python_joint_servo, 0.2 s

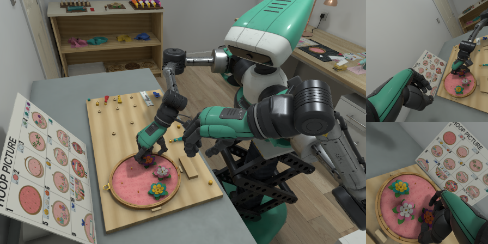R joints 105 11 -87 95 60 -76 65, 519 132 876, -4 0 -100, 92 38 -4, 29, tips 16 17 107, 16 77 108, 7 43 73, -10 41 63, -22 40 57. L joints 88 88 -26 99 117 -88 -15, 440 383 1156, 20 -16 -97, -77 59 -26, 12, tips 15 -33 125, 21 -60 125, 4 -60 126, -12 -61 122, -28 -63 109. Torso joints 148. Base. Camera 583 724 1504, -21 -76 -61, -97 22 6
right.servo_j([1.840, 0.183, -1.524, 1.657, 1.046, -1.331, 1.139])
right.gripper.move(0.029)
right.move_thumb(0.016, 0.017, 0.107)
right.move_index(0.016, 0.077, 0.108)
right.move_middle(0.007, 0.043, 0.073)
right.move_ring(-0.010, 0.041, 0.063)
right.move_little(-0.022, 0.040, 0.057)
left.servo_j([1.544, 1.538, -0.447, 1.723, 2.047, -1.540, -0.265])
left.gripper.move(0.012)
left.move_thumb(0.015, -0.033, 0.125)
left.move_index(0.021, -0.060, 0.125)
left.move_middle(0.004, -0.060, 0.126)
left.move_ring(-0.012, -0.061, 0.122)
left.move_little(-0.028, -0.063, 0.109)
torso.move(0.148)
base.move(0.000, 0.000, 0.000)

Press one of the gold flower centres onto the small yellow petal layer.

right.servo_j([1.847, 0.093, -1.523, 1.606, 1.042, -1.450, 1.306])
right.move_middle(0.007, 0.044, 0.074)
right.move_ring(-0.010, 0.042, 0.065)
right.move_little(-0.022, 0.040, 0.058)
left.servo_j([1.544, 1.539, -0.447, 1.723, 2.049, -1.539, -0.265])
left.move_index(0.021, -0.060, 0.126)
left.move_little(-0.027, -0.063, 0.109)
base.move(0.000, 0.000, -0.001)
